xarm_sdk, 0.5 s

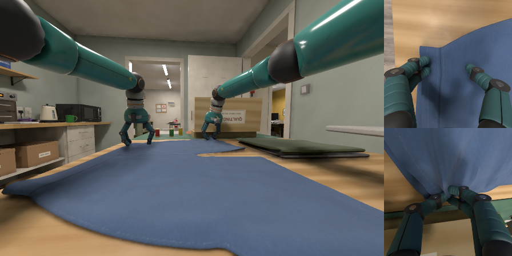R 795 -319 19, 40 4 -91, 16 98 11, 0, tips 0 -7 143, 12 7 144, -12 6 144. L 752 26 20, 30 -2 -95, -18 -98 -4, 65, tips 0 42 146, 12 -40 147, -12 -41 146. Base. Camera 174 -27 110, 95 -30 -6, -30 -95 0
right.set_servo_cartesian([795.5, -319.1, 18.9, 173.1, 23.0, 168.0])
right.set_gripper_position(0)
right.move_thumb(0.0, -7.1, 142.5)
right.move_index(11.5, 7.1, 143.9)
right.move_middle(-11.5, 6.4, 144.0)
left.set_servo_cartesian([751.6, 25.5, 19.8, -177.8, -17.4, -11.3])
left.set_gripper_position(438)
left.move_thumb(0.0, 41.6, 145.8)
left.move_index(11.5, -40.4, 146.9)
left.move_middle(-11.5, -40.5, 146.4)
base.move(0.0, 0.0, 0.0)

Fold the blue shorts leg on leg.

right.set_servo_cartesian([796.2, -318.6, 16.7, 173.2, 23.0, 168.1])
right.move_thumb(0.0, 13.6, 129.6)
right.move_index(11.5, -9.8, 135.8)
right.move_middle(-11.5, -8.4, 136.3)
left.set_servo_cartesian([751.3, 24.6, 16.6, -176.1, -17.6, -11.3])
left.set_gripper_position(299)
left.move_thumb(0.0, 25.9, 143.2)
left.move_index(11.5, -28.2, 144.8)
left.move_middle(-11.5, -28.7, 145.2)
base.move(-0.1, 0.0, 0.0)
